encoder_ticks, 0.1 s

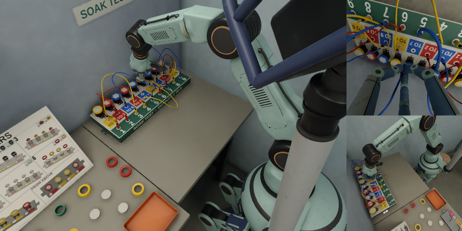R joints -2 26 79 -13 49 -64, 615 -13 141, 28 -15 -95, 30 95 -6, 5, tips 0 -12 146, 7 5 146, -10 6 146. Torso joints 169. Base. Camera -3 489 781, 43 -49 -76, -77 -64 -3
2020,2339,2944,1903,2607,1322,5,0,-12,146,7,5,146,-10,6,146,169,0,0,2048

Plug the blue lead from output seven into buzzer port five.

2009,2359,2970,1888,2562,1350,0,0,3,138,-9,-5,133,9,-5,134,169,0,0,2048
